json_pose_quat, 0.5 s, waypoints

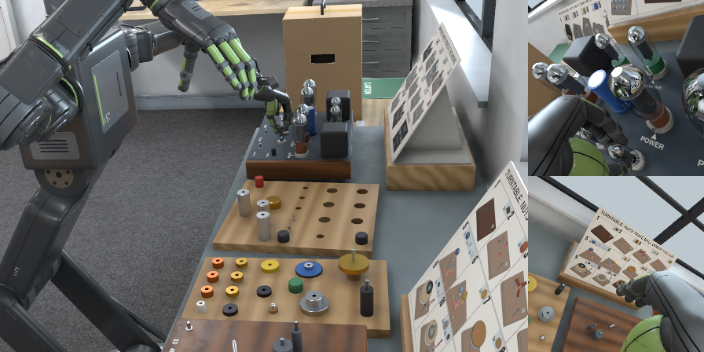R 422 -337 454, 0 0 -100, 97 -26 0, 96, tips 15 -12 123, 21 106 124, 4 106 125, -13 107 122, -28 104 102. L 414 379 109, 4 1 -100, -62 -79 -3, 12, tips 15 -35 124, 23 -62 125, 6 -60 125, -10 -43 56, -22 -42 51. Base. Camera 650 -1253 735, -16 89 -42, 99 14 -7
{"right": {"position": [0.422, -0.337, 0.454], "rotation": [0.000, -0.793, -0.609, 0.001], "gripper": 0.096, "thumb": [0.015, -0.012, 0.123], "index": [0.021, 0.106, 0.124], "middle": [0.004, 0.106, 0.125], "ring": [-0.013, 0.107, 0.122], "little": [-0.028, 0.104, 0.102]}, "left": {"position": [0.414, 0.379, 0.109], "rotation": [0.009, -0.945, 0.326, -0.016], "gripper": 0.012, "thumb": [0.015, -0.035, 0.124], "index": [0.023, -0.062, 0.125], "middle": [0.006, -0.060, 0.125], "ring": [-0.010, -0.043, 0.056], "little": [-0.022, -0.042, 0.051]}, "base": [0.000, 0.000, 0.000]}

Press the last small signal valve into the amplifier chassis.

{"right": {"position": [0.421, -0.338, 0.453], "rotation": [0.001, -0.793, -0.609, 0.001]}, "left": {"position": [0.411, 0.379, 0.096], "rotation": [0.008, -0.945, 0.326, -0.016], "gripper": 0.000, "thumb": [0.018, -0.063, 0.111], "index": [0.021, -0.047, 0.119], "middle": [0.006, -0.046, 0.118], "little": [-0.021, -0.042, 0.050]}}
